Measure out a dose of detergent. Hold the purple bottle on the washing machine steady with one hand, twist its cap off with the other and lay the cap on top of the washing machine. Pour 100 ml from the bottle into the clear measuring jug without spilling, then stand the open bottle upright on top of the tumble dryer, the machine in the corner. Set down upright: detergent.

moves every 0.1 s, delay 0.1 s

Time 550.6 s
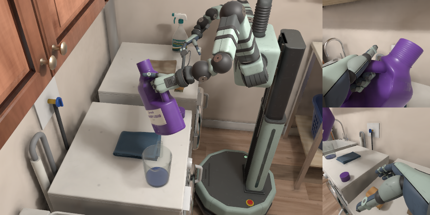C540 R540716627513565425401501484078t513493604i518584605m503585605r489585602e619680701 L490667486452564560582509557000t556420566i518471554m504473549r490474547e564613518

R502492545503508501500 L494496550503506502500e497503523
R502492545503508501500 L495499551504505502500e503501519
R502492544502508500500 L497501552504505501500e507500517
R502492543502508500500 L498502551503505501500e503502519
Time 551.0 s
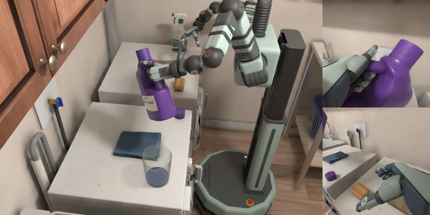C540 R539712645504568427400501496078t513493604i518584605m503585605r489585602e630681699 L486667508454556569586509550000t556421566i518471554m504473549r490475546e564613527

R502492542502508501500 L498503551503505501500e500505520
R502493537502507501500 L498504551503505502500e502504516
R502493531502506500500 L498504551503504502500e502506518
R502495521501504500500 L500506550503503501500e500508522
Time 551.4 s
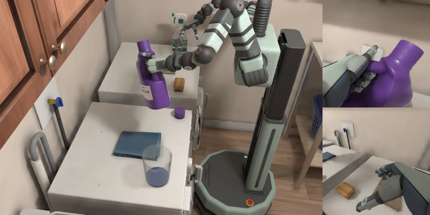C540 R539710662495570429400500507078t513493604i518584605m503585605r489585602e636682697 L484671531458549577590509543000t556421566i518471554m504473548r490475546e566613535

R502497513501503500500 L501508549503502501500e503506518
R502498506 L502510549503501501500e506503511
L503510548503500501500e507503509
L504511547503499502500e505505511
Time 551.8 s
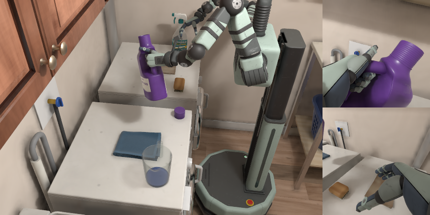C540 R539709668493571430401500510078t513493604i518584605m503585605r489585602e636681697 L483676553460542581591508541000t556421566i518472554m504474548r490475545e567614542

L504512547503499502500e503507512
R502499499 L503511548503499501500e501508513
L503511548503499501500e497510513
L503511547503499501500e490512509
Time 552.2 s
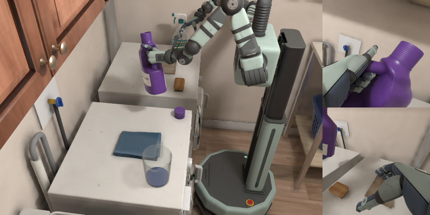C540 R539709668493571430401501510078t513493604i518584605m503585605r489585602e636681697 L483684574458535584591508542000t556421566i518472554m504474548r490475545e568615546

L503512546504499502500e480515503
L503511543505499502500e468520496
L504512540505500502500e457527491
L504513536505500502500e454534493
